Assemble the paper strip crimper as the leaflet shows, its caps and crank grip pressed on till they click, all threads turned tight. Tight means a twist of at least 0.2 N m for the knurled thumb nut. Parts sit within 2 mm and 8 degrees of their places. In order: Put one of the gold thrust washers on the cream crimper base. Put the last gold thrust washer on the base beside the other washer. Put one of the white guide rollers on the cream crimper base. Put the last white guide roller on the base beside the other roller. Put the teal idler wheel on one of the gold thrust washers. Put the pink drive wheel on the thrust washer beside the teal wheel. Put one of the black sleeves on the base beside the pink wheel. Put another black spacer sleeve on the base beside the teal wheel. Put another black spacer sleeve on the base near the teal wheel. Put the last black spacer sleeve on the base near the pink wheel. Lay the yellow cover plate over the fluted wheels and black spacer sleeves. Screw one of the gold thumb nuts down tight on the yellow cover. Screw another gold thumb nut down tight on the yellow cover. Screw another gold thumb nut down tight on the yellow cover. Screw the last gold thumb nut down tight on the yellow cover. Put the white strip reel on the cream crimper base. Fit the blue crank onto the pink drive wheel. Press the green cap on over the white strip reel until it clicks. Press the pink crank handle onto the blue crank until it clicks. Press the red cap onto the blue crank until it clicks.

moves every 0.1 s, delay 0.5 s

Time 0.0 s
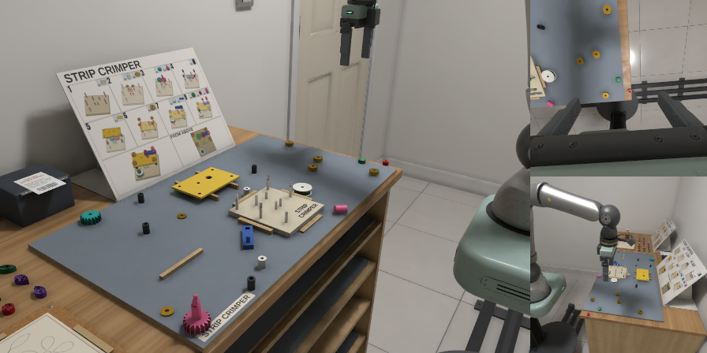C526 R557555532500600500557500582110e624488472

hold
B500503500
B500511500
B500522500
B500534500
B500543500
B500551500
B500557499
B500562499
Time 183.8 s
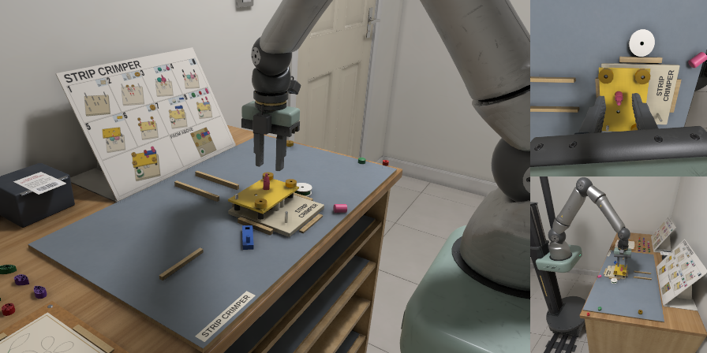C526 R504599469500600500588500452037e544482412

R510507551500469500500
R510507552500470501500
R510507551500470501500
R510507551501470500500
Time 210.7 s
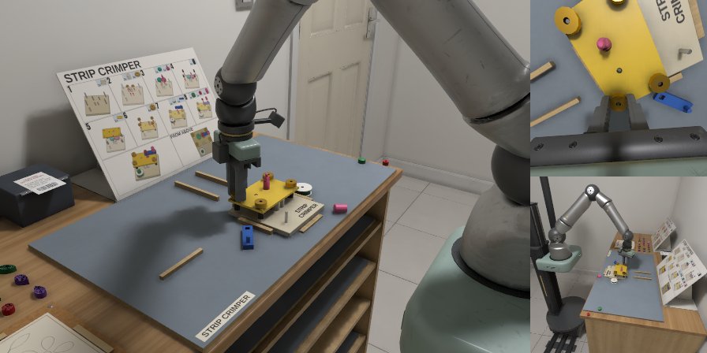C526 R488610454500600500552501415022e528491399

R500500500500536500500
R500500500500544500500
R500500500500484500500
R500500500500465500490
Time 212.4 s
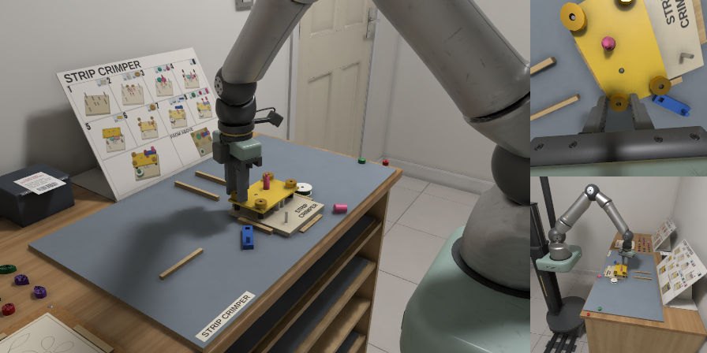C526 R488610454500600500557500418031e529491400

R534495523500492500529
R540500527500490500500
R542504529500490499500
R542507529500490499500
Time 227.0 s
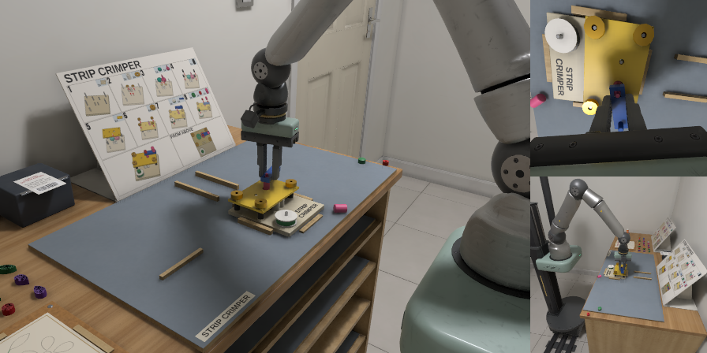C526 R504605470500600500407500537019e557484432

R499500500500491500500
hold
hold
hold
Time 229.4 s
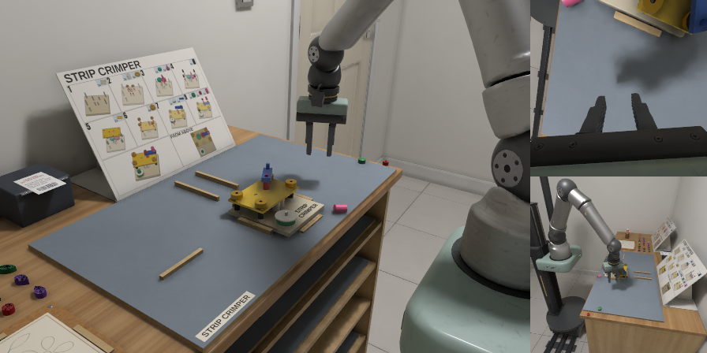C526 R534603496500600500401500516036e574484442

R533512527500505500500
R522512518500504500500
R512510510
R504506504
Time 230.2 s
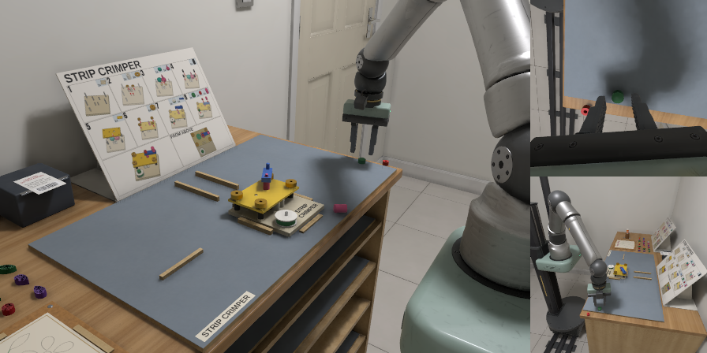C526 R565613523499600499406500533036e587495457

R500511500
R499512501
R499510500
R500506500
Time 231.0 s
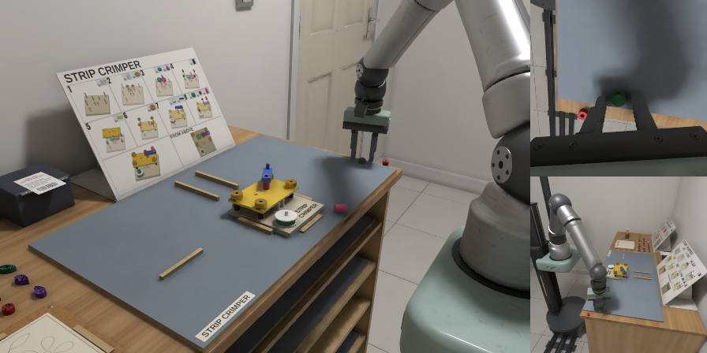C526 R566617524500600500406500533036e587499460

hold
hold
R500499499
R497492496
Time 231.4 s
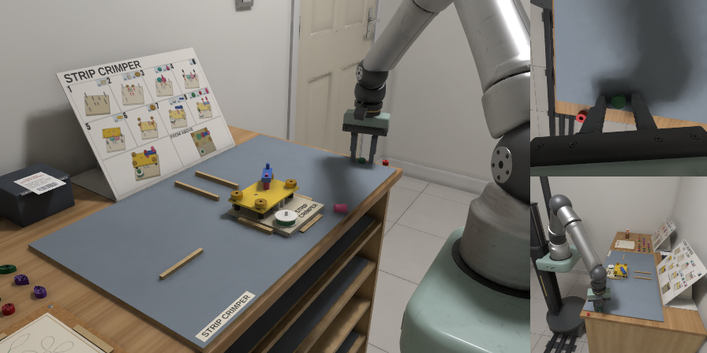C526 R566619524500600500406500533036e587499461

R493486490
R485486477
R476489464
R471492457e482479475
R471494455
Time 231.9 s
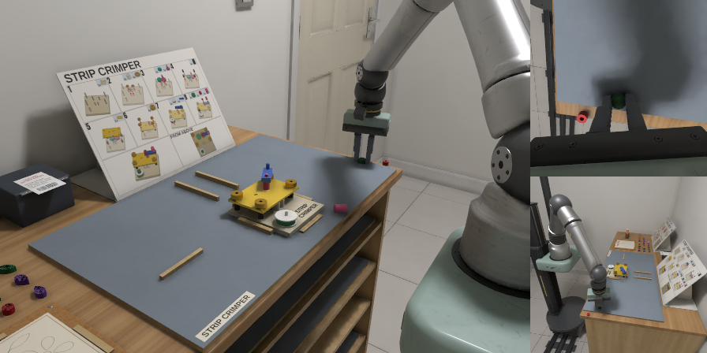C526 R566618524500600500406500534019e587499461

R471494455
R471494455
R470495455
R470495456
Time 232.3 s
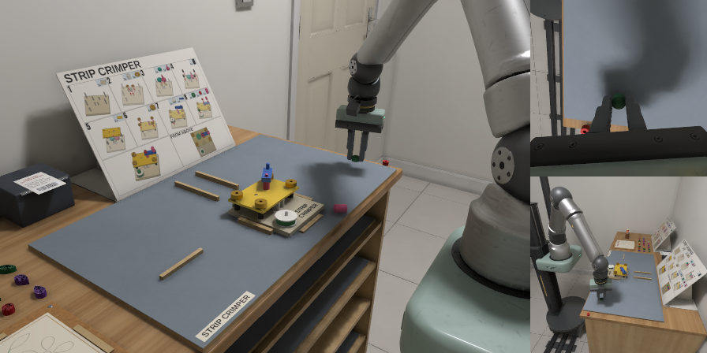C526 R558613512500600500406500534019e584492454

R470495456
R471495455
R471495455
R470495455
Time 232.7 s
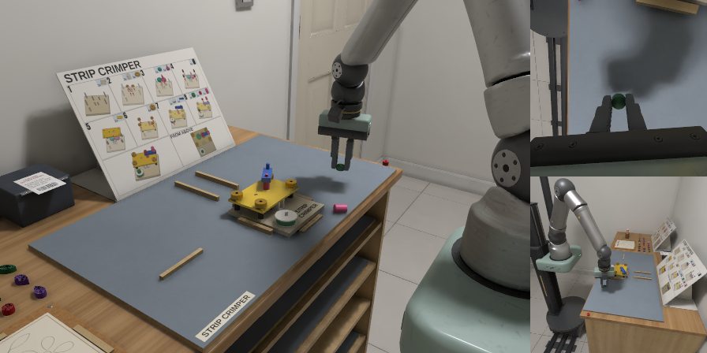C526 R545610492500600500406500534019e577484442

R470495455
R471495456
R472496458
R475499462
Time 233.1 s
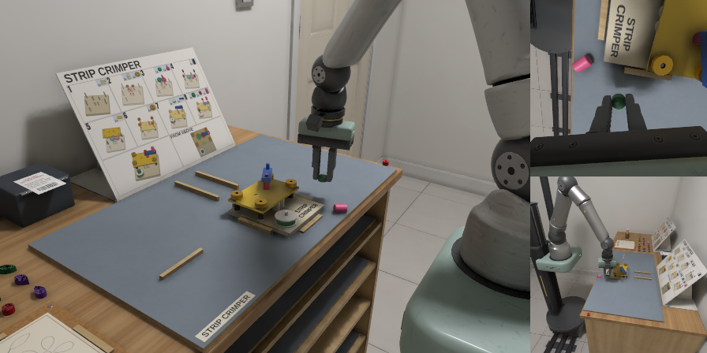C526 R532608472500600500406500534019e571479432

R483503474
R491506486
R496505494
hold
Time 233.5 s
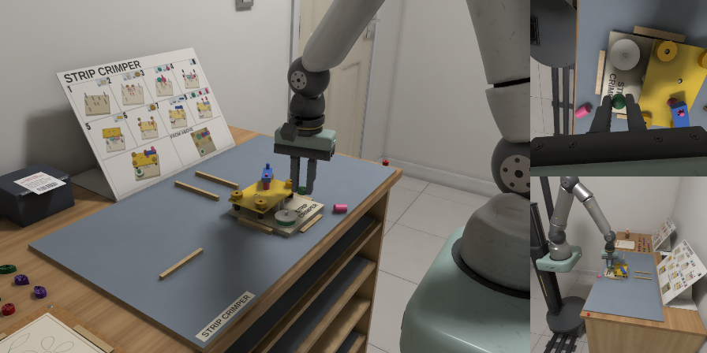C526 R519606452500600500406500534019e566476422

hold
hold
R500501500
R500502500
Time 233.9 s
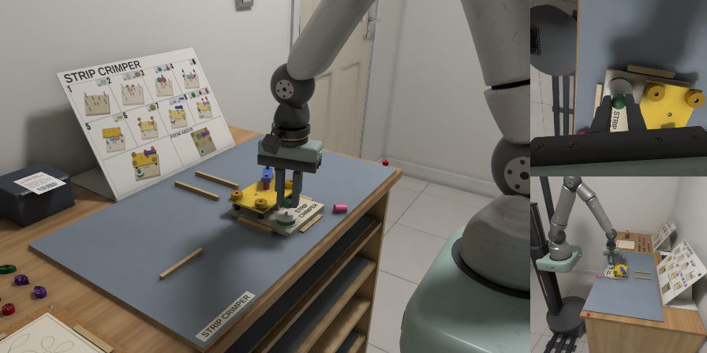C526 R513607442500600500406500534019e562476418

R500503500
R500504500
R499504500
R499504500
R500504500
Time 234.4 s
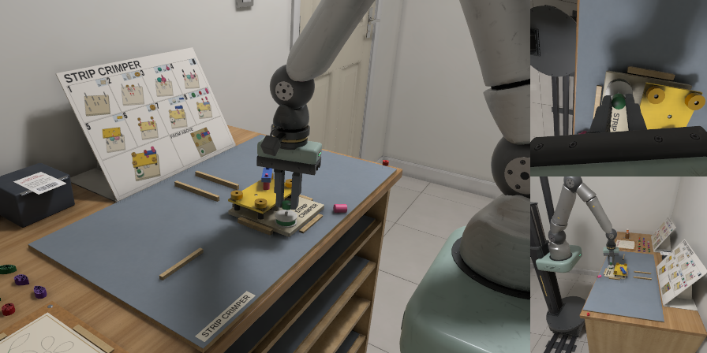C526 R513608442500600500406500534019e561476418

R500504500
R500504500
R500505500
R500505500
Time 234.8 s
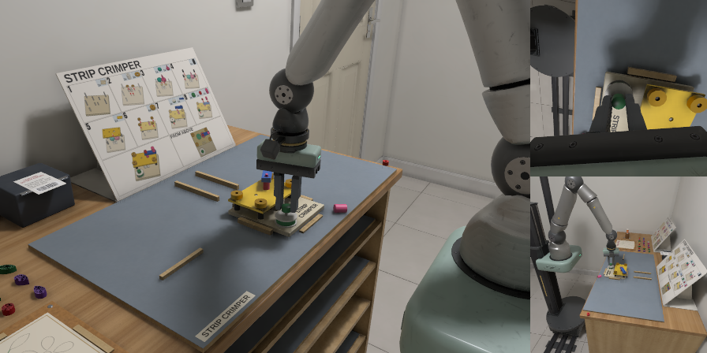C526 R512609442500600500406500534019e560477419

R500505500
R500505500
hold
hold
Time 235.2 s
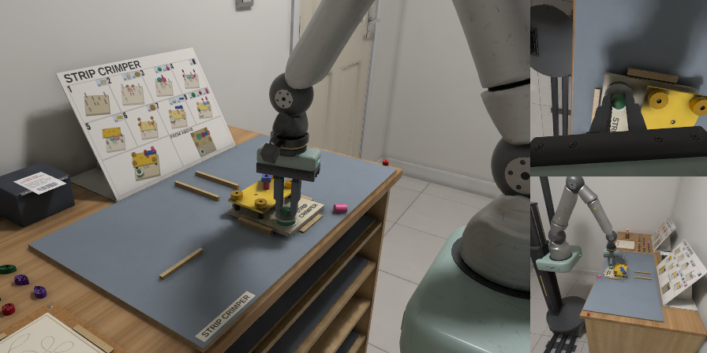C526 R512611442500600500406500534019e559478420

R500500500
hold
hold
hold
R500500500500500500510
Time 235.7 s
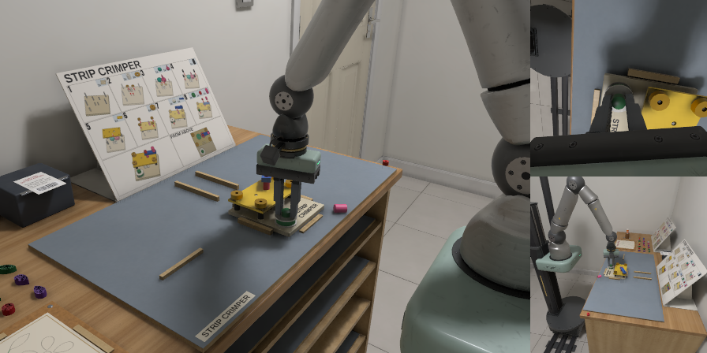C526 R512612442500600500406500534019e558478421

R500500500500500500509
hold
hold
R500498500
R500494500
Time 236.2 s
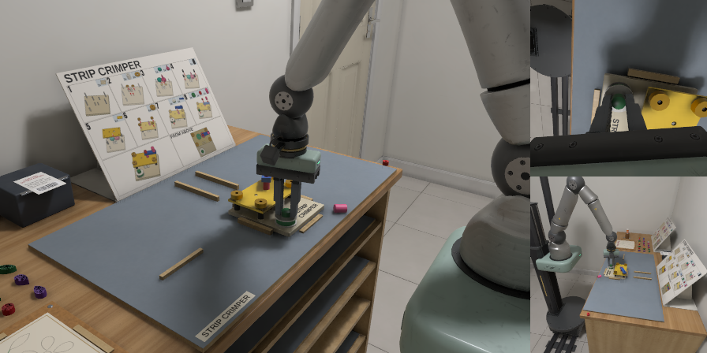C526 R512612442500600500406500534019e558478421

R501489501501502499500
R505483503503507499500
R511483507505513498500
R520491512506521496500
R526499516507527494507
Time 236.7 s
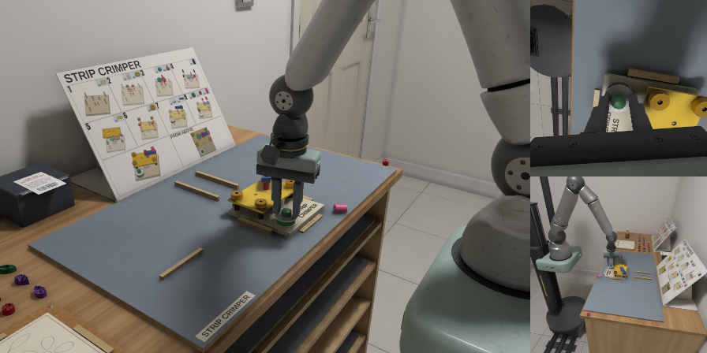C526 R512612442500600500406500534028e558478420

R529503517508529493500
R530505516508528492500
R530505516507528491500
R530505516506529491500
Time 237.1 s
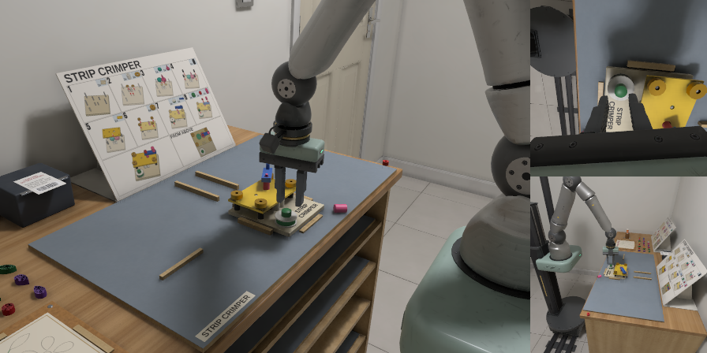C526 R515605443502600504410500544028e562475415

R529508515505529491500
R525509512503525491500
R517509507502519493500
R509508504501512496500
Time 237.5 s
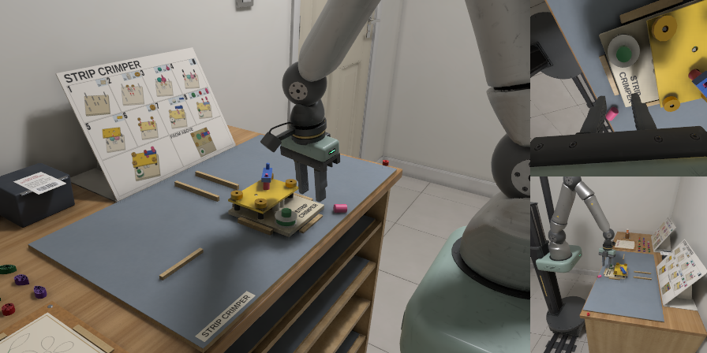C526 R527606451515598512436500577035e560474412

R503505501500505498500
R501501500500501499500
hold
hold
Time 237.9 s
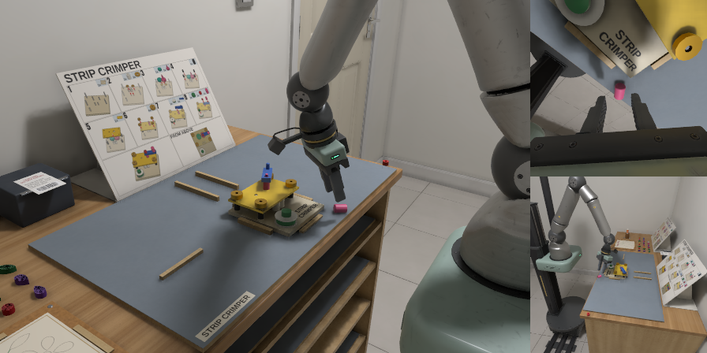C526 R540609457532594509474500596035e554478415

R500505500500502500500
R500510500500504500500
R500513500500504500500
R500513500500503500500
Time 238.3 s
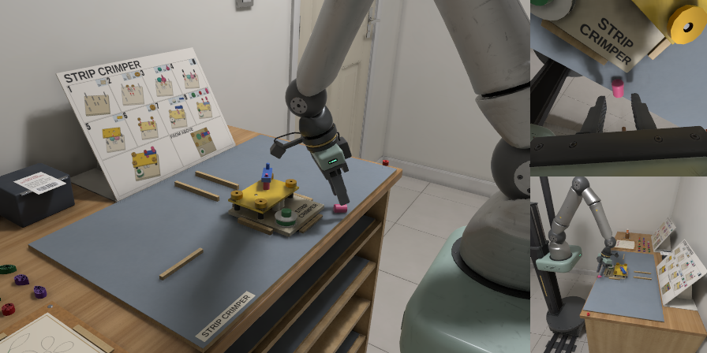C526 R542611458537593505485500599035e551480417

R500511500
R500508500
R500504499
hold
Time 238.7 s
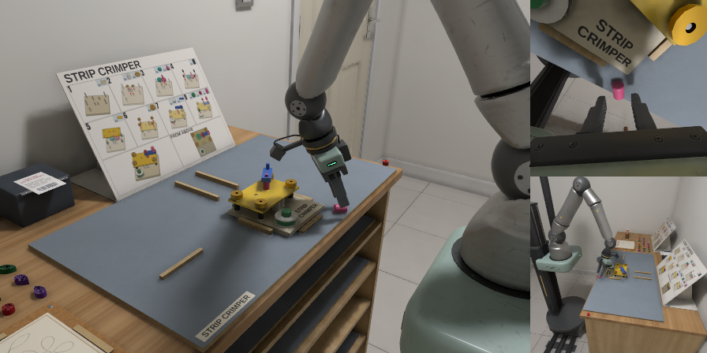C526 R542613458537593505487500599035e549482418

hold
R500500500500500500465
hold
hold
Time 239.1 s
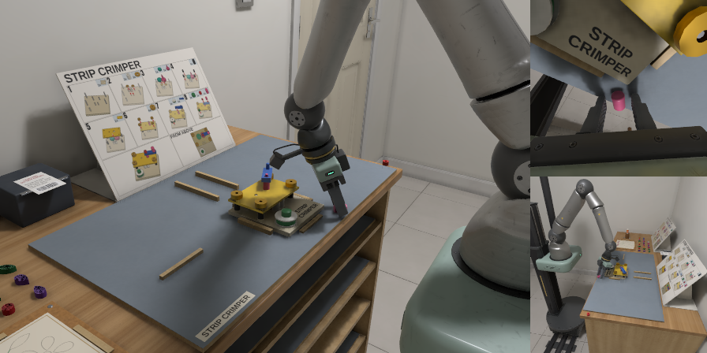C526 R542618458537593503490500600035e546484421

hold
hold
hold
R500491500500499502500
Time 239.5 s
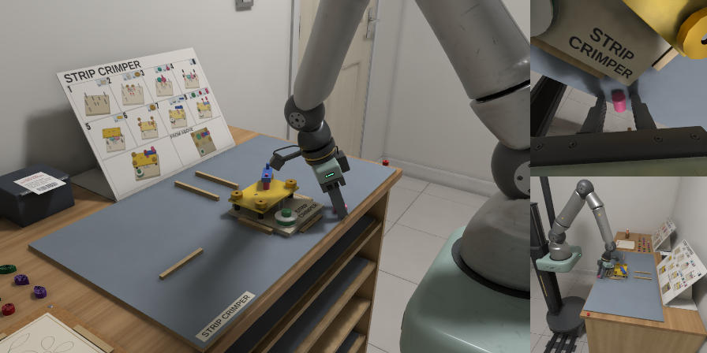C526 R542618458537593504490500600029e546485421

R498482501499498506500
R492476503497495516500
R485475506494492526500
R480476509493490530500
R475479513492490530500e542491511
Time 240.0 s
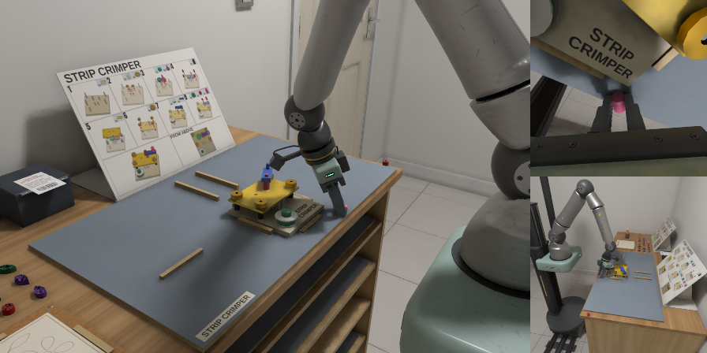C526 R542618458537593504490500600017e546485421

R471484516490490530500
R470487517489490530500
R469489518488490530500
R467490518487490530500
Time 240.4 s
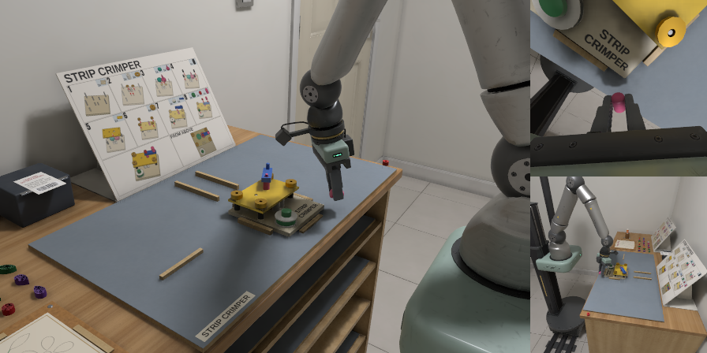C526 R538609459515599501482502598017e562476419

R468490518485490530500
R469490517483489529500
R470491517482489529500
R472492518481490527500
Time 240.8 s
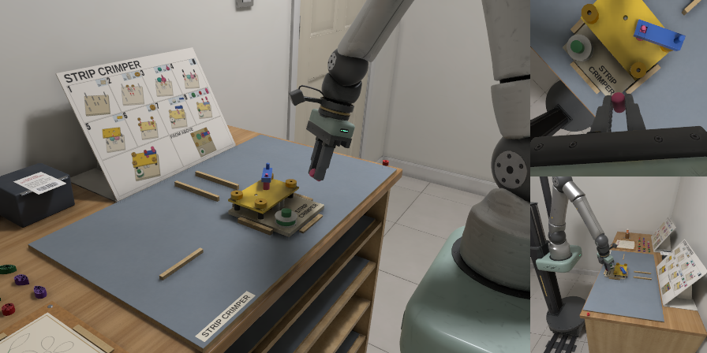C526 R527602465473595486466504594017e577475428

R479497514483492522500
R486502508487494516500
R493503504493497509500
hold
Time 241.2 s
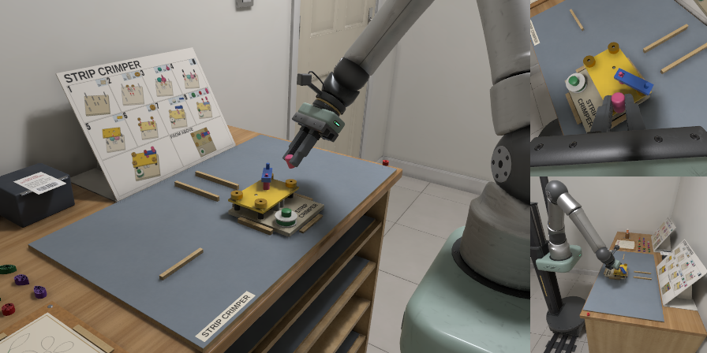C526 R513597472441570460449507586017e588489450

hold
hold
R499501500
R499502500
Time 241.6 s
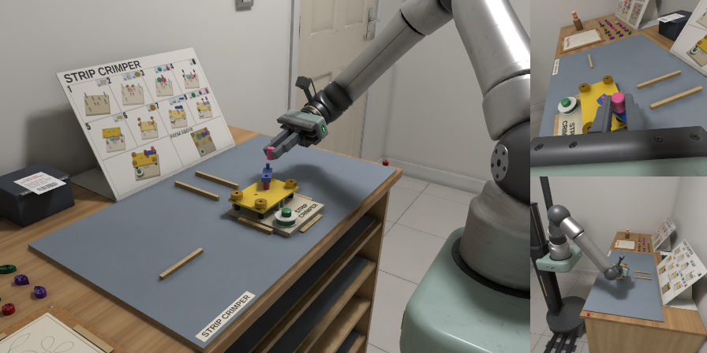C526 R504595478431539440437508577017e591511469

R499503500
R500503500
R500504500
R500505500
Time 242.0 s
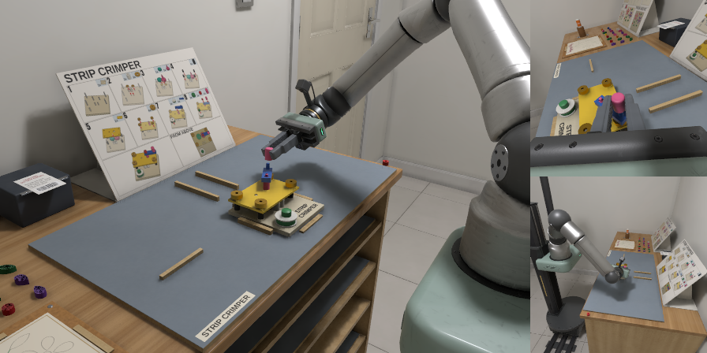C526 R503596479430534437436507576017e591513471

R500505499
R500505499
R500507499
R500509499500500499500
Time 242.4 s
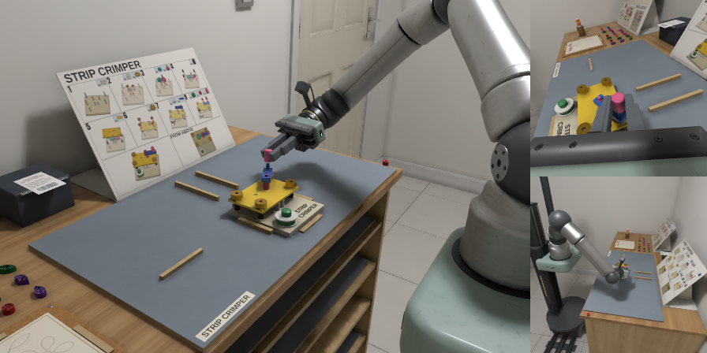C526 R503597479430534437435507576017e591514471

R500511498
R500500500501500499500
hold
hold
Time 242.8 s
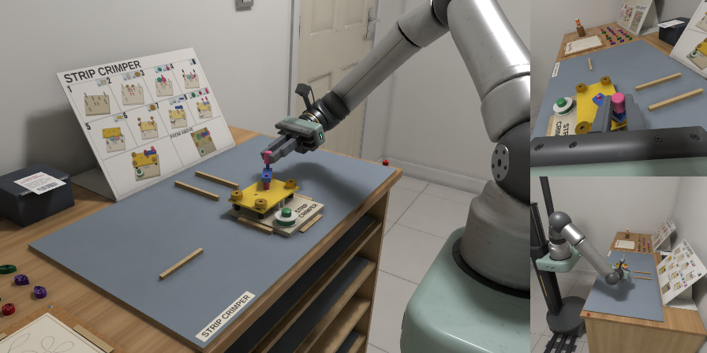C526 R503598479429533437436507576017e591515472

hold
hold
hold
R500502499500500499500
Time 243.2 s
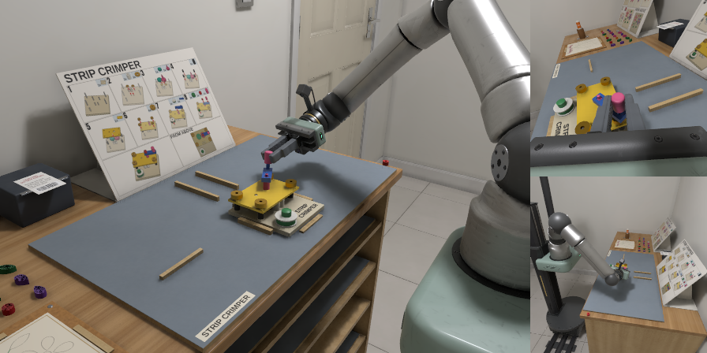C526 R503598479429532437436507576017e592516472

R500503499
R500505499
R500505500
R500505500
R500505500
hold
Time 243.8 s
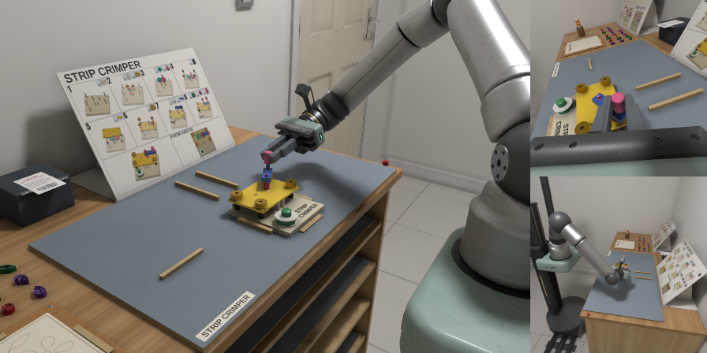C526 R503598478430533437436507576017e591515472

R500501500
hold
hold
R500501500
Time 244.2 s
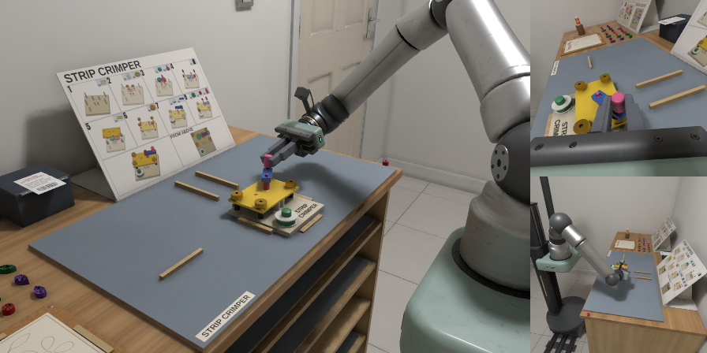C526 R503600478430533437436508576017e591516472

R500503500
R500504500
R500505499
R500506499
R500507499
R500507499
